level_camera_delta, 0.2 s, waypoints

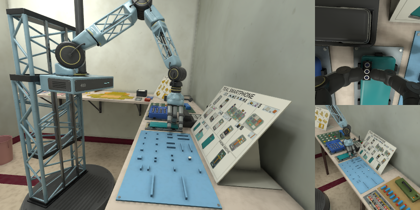R 113 286 833, 0 100 -2, -4 -2 -100, 11, tips 0 -19 158, 30 115 164, 0 15 160, -30 115 164. Camera 314, 1 22 97, 100 -6 0

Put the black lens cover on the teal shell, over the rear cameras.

R498505498500500500496t500501499i500500500m500498499r500501499
